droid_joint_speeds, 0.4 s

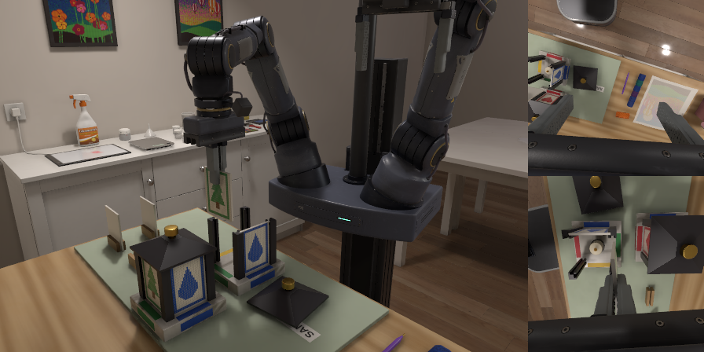R joints -30 48 -10 57 -11 84 122, 561 -31 236, 0 0 -100, 99 -12 0, 3. L joints -12 19 2 49 -22 114 5, 455 266 448, 0 0 -100, 0 100 0, 110. Torso joints 505. Base. Camera 1089 487 479, -75 -58 -31, -60 80 -1

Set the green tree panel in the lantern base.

[-0.04, 0.02, -0.02, 0.06, 0.02, -0.06, 0.17, 1.00, 0.00, 0.00, 0.00, 0.00, 0.00, 0.00, 0.00, 0.00, 0.000, 0.000, 0.000, 0.000]
